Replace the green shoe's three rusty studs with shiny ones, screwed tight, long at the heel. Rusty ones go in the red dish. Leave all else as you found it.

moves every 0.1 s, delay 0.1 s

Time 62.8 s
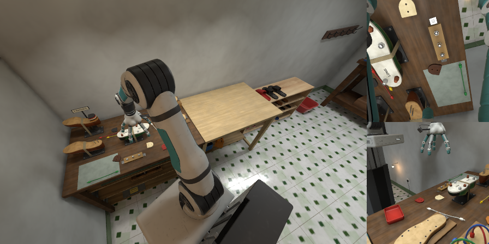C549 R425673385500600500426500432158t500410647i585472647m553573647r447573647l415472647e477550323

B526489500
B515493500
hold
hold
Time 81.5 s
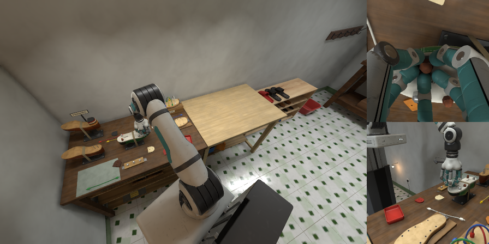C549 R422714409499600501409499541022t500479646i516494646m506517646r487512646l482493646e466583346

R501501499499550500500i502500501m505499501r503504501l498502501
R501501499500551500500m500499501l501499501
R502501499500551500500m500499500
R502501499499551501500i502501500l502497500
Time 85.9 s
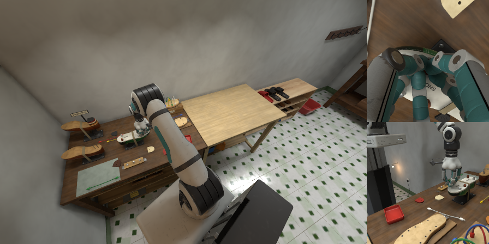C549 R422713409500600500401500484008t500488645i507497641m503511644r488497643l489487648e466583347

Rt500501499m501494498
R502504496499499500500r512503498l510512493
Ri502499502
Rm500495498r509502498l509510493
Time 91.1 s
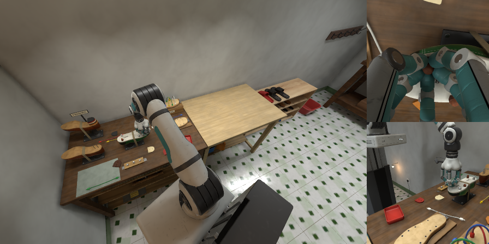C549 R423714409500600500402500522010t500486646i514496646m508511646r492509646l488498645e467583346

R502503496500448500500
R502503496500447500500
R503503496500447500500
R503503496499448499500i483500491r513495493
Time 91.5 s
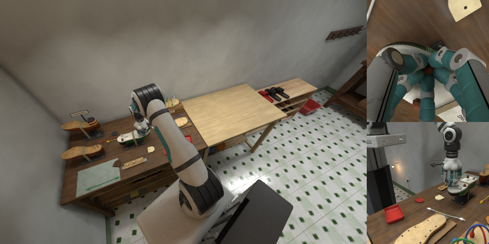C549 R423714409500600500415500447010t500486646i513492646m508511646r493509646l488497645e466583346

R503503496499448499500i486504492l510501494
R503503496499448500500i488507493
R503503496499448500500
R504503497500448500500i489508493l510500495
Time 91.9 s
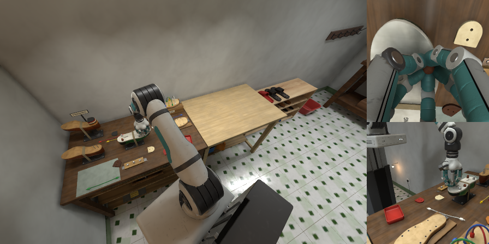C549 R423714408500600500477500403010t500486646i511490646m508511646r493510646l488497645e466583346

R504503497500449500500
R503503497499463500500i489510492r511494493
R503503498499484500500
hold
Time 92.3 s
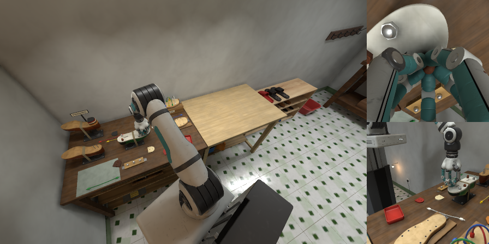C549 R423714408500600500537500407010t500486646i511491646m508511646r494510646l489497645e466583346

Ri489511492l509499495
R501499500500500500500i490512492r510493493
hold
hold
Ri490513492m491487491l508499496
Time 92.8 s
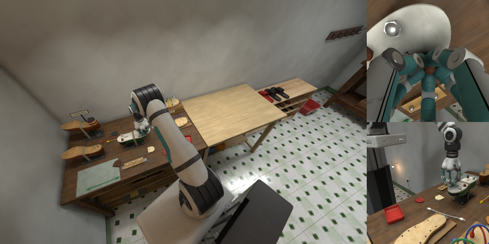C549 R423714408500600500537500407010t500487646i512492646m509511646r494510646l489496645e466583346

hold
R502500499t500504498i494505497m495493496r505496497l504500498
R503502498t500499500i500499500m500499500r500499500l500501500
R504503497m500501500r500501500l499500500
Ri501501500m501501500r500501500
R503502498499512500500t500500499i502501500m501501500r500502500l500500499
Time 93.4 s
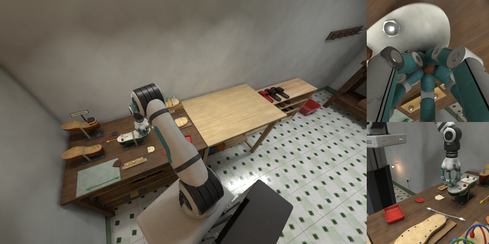C549 R423714408500600500537500407013t500485646i512490646m509512647r492511646l487495645e466582346

R503502498499532499500t500499500m501501500l499500500
R503502498499546499500t500498500i503501500m501502500r499503500l498499500
R503502498500551500500i504501500m501502500
R503502498500551500500i503501500r498502500l499500499
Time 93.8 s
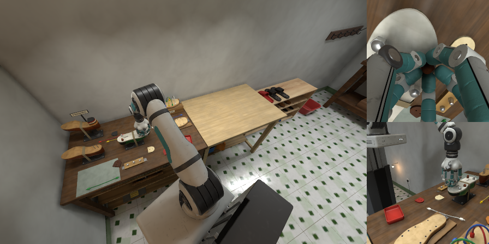C549 R423714408500600500477500403016t500483646i515490646m510514647r492513646l485495646e467582346

R502502499499551499500t500499500
R502502499499552499500i499500500
R502502499500552500500
R501501499500551500500l503499499
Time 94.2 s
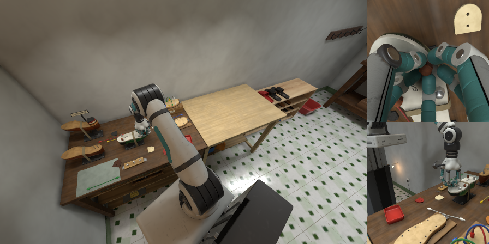C549 R423714408500600500415500447019t500483645i516491646m515513647r492514645l482497645e466583347

R501501499500551500500l504497499
R501501500500552500500m495501499l505497499
R501501501500552500500t500499501m493503499r497498500l505498498
R500502502500552500500m490505499r496497500l506497498
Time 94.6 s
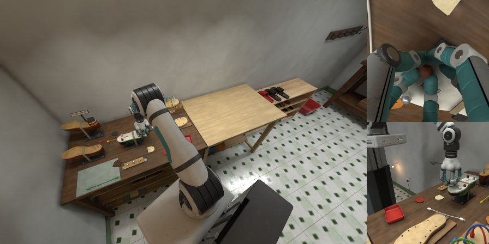C549 R423714408500600499402500521021t500482646i515491646m519507645r494517645l483495645e466582347

R501502501500552500500t500501500m489507500r496496500l506498498
R502501500500551499500m493506501r495496501
R502501499500551499500m495506501r495495501l504501499
R502501499500552500500i500504500m497505501r494495501
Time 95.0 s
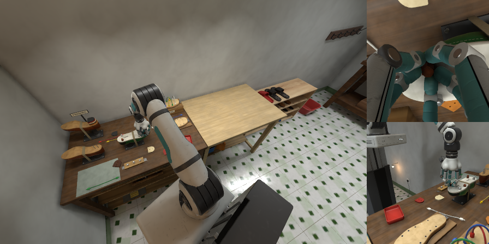C549 R423714408501600500445501584018t500483646i514486646m508515645r493516645l488493644e466583346

R502501500500552500500i500505500m499504501r494494501l501502500
R501502500500552500500i501508500m499502501l498501500
R501502499500551500500l497502501
R502502498500551500500i501503500m500502501r498498500
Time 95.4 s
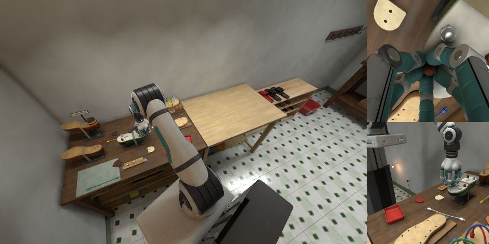C549 R423714408500600500520500598018t500482646i515492646m507517646r489510646l487495644e466583346

R501502500500552500500i501500500m501501501
R501502500500552500500i500498500
R501502499500551500500m502501502
R502502499500551500500m503501502r500501500
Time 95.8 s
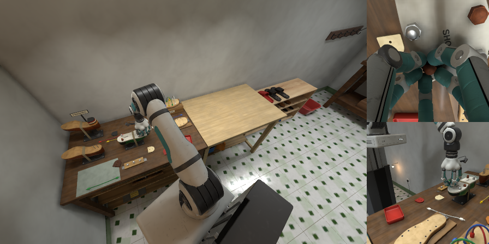C549 R423714408500600500583500556016t500484646i515491646m509515646r488510646l486495645e466583346

R502502499499552500500m503501502
R501502498499552500500t500499500r502503500
R501502498500551499500m501504502r503502500
R502502498500551499500
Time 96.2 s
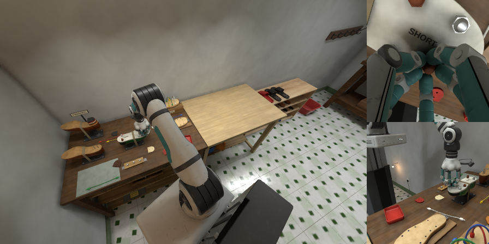C549 R423714408500600500598500481017t500483646i515490646m511512646r490512646l486495645e466583346

R502502499500551500500t500498501i503503501r500502501l497499502
R502502499500538500500t500502501i503504501m497500501r501498501l500500502
Rt500503501m497498501r502497501l502501501
Rt500502501i502502501m497498501r503496500l504501501
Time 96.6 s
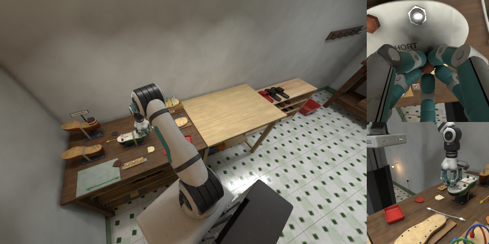C549 R423714408500600500575500434015t500484647i517493646m510512647r491512647l485496646e466583346

Rt500498500m496496500l505501500
R502504499499487500500t500501499i500501499m498499499l501500499
R501504499499466500500t500506497i494502497m496495496r504494496l505502496
R501504499500452500500t500510495i489504494m494492493r507490493l509505493
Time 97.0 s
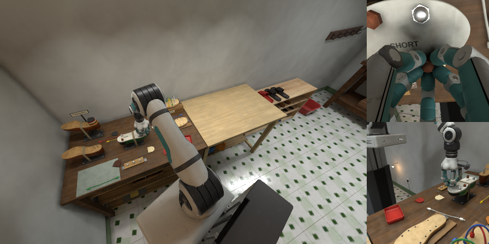C549 R423714408500600499589499454012t500484646i517495646m507511647r493510647l487495646e466583347

R501504499500449500500t500511495i487504493m493488492r509488491l513507492
R501503498499449500500i489503494
R501503498499448501500t500509496m495487493l512505493
R501503499499448501500r509489492
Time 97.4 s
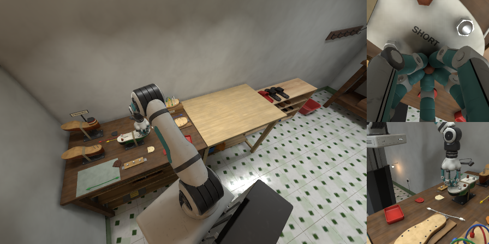C549 R423714408500600499596500529010t500486646i515495645m507512646r491508647l489497645e466583347

R501503499500448500500t500508496i489504494r512491492l510504494
R501503498500448500500i488504494r515493492
R500503498500448501500m496486493r518495491l509506494
R500503499499448501500i487502493r520497491l510505493
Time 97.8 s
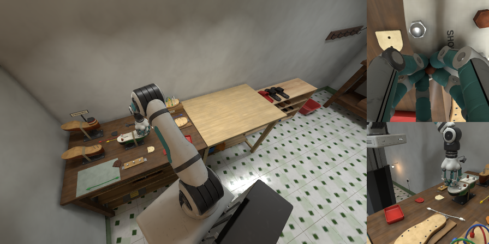C549 R423714408500600500548500588012t500488645i516497645m505514646r486504646l491494645e466583347

R500503499499448500500i486501493m498484493l509506494
R500503499500448500500t499506496i485500492m499483492
R500503498500448501500t499507496i488501493m501482493r508491493l509507494
R500503497499448501500t499507496i488503493
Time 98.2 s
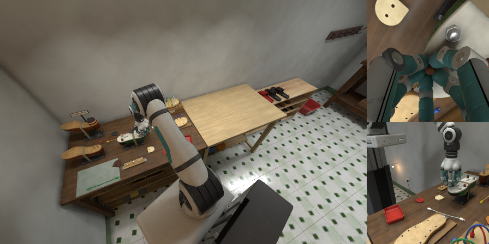C549 R423714409500600500472500596009t500487645i515495645m505513646r491507646l491495645e466583347

R500503496499448500500
R500503496499448500500t499507496m501482492r507491493
R500503496499449500500
R501503495500449500500t499507496i489504493r507490493
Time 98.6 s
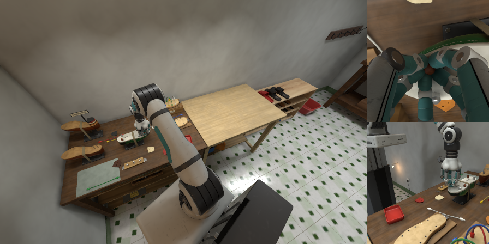C549 R423714409500600500413500549009t500487645i515495645m506513646r490506646l490495645e466583346

R501503495500448500500
R501503495499448499500t499507496i490505494r506490493l511507493
R502503495499448499500
R502503495499448500500
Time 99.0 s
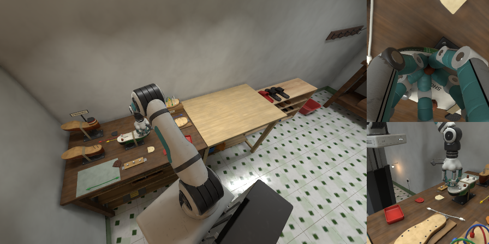C549 R423714409500600500404500473010t500487646i514495645m505512646r490506646l490494645e467583346

R502503495499449500500t499507496m501483493r506489493l512507492
R503503495499449500500
R503503495499448500500
R503503496500448500500
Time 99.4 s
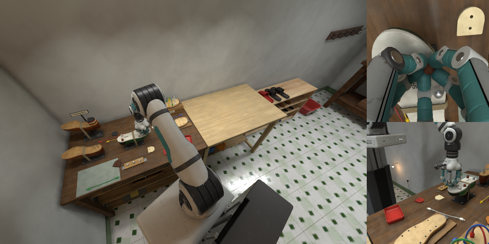C549 R423714408500600500450499413009t500486646i514495645m505512646r490505645l490493645e467583346

R504503496500449500500t499507497i491506495m501484493r505489493l512509492
R504503496499449499500t499507497r512493493
R504503497499449499500
R504503497499464500500
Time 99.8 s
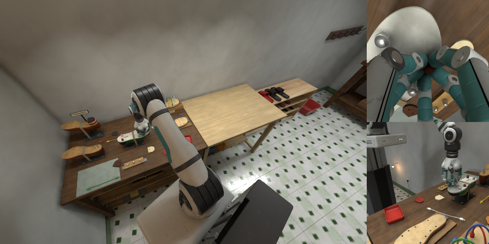C549 R423714408500600500525500403009t500486646i515495646m506511646r491506645l490494645e466583346

R504503498499485500500
Rt499507496i490507494r509491493l512508491
R504504498500499500500
hold
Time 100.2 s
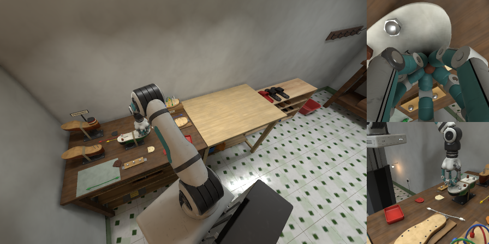C549 R423714408500600500538500407009t500486646i515494646m507511646r491506646l491494644e467583346

hold
R501499500500500500500t499507496r508491492
hold
hold
Rt499507497i490508493r507490493l512508491
hold
R501499500
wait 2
Rt500506496i490509493r507489492
R502500499t500504498i494505496m498492496r504493496l507505495
R503502499t500500499i499501499m500498499r502499499l501501499
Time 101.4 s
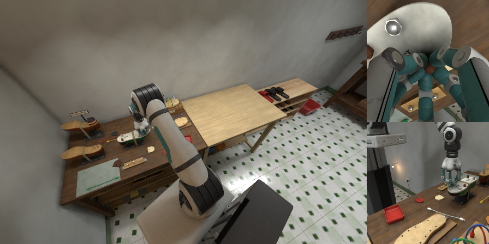C549 R422714408500600500538500407009t500486646i516495646m507512646r491506645l491494644e466582346

R504503498499501500500t500499500i501500500m501500500r501500500l499500500
Rt500499500i501500500m501501500r501501500l499500500
R503502499499509499500t500499500m502501500l499500499
R503502499500528499500t500499500i501500500m502501500r500501500l499500500
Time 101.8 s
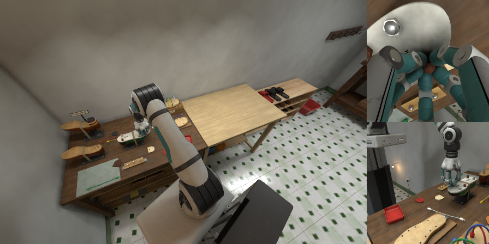C549 R423714408500600500532500405012t500484646i517494646m507513646r491507646l488493645e466583346

R503502499500545499500t500498500i502500499m502502500r499502499l498500499
R503502499500551500500t500498500i502500499r498502499
R503502499500552500500i501500500r497502499l500500499
R503501498499553500500t500498501i499500501l501500500
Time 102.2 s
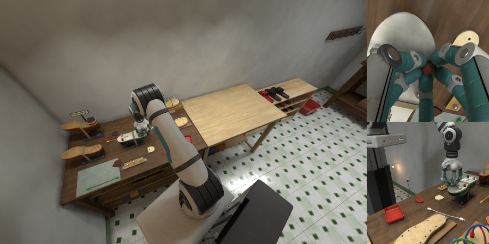C549 R423714408500600500462500408016t500483645i519494645m509515646r489509645l486493644e466583346

R503501498499553500500t500496501i501500501m501500500r499504501l497500501
R502501498499552499500t500497501i500500501r500505502l496501502
R501501499500552499500t500500501i499501499m496498498r503502500l500501500
R501502500500552500500t500505499i493502497m492494496r506496497l507502497
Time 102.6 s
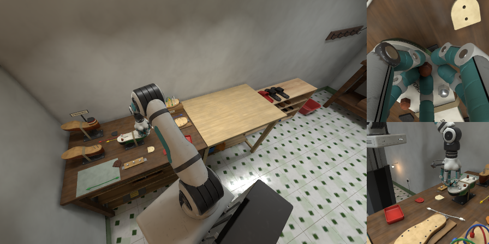C549 R423714408501600500407500462021t500481646i519494646m516512647r490514646l481496646e466583346

R501502500500552500500t500508496i489504494m486492493r507490494l513502494
R500502500500553500500t500507496i490503495m484494493r506489494
R501501500500553500500t500502498i497502498m485499495r503491496l508501496
R502501499500548500500t500499500i503501501m493501498r500494498l505501498
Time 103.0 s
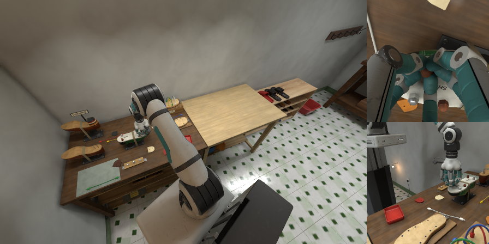C549 R423715408500600500408500539011t500486644i511495642m509507643r495514644l485496645e466583346

R502501499500528500500t500503499i498502499m495497497r501490496l508503496
Rt500504498i495502497m494496496
Ri494502497m494495496r501489495l508503495
R502501498499495500500
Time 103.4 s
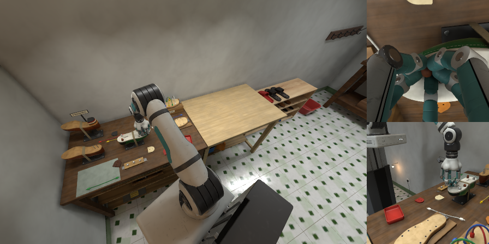C549 R423715408500600500420500560011t500487644i511495642m510508643r495514644l486496644e466583346

R502501498499476500500m495495496l508504495
R503501498500457500500
R503501498500450500500i495501497m496494496l508506495
R502501499499448500500m497493496l507507495
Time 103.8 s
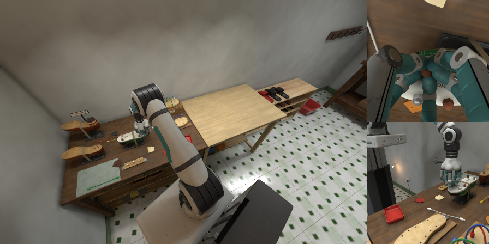C549 R423715408500600500401500511010t500487643i510495642m509508643r493513644l486495644e466583346

R502501499499448500500r504491495
R502501499500448500500m498493496l507508495
R501501498500448500500
R501501498499448500500
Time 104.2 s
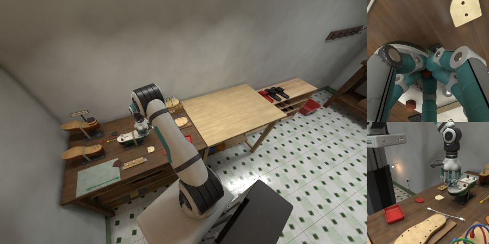C549 R423715408500600500422500437010t500486644i510494642m509507643r494513644l485495644e466583346

R501501498499448500500l507509495
R501501498500448501500m498494497r503491496
R501501498500447501500
R500501497500447500500
